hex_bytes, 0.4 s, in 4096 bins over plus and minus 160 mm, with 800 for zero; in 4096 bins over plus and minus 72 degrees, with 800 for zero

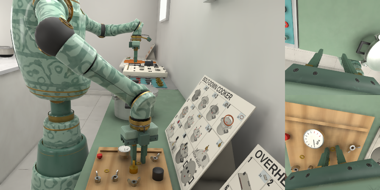R 3 402 646, 0 100 1, 92 -1 39, 22. L -38 168 1453, 0 100 0, 1 0 -100, 60. Base. Camera 422, 1 27 96, 100 -4 0

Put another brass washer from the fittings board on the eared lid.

8037F780A800800800FFF80080080080080080073E800800800
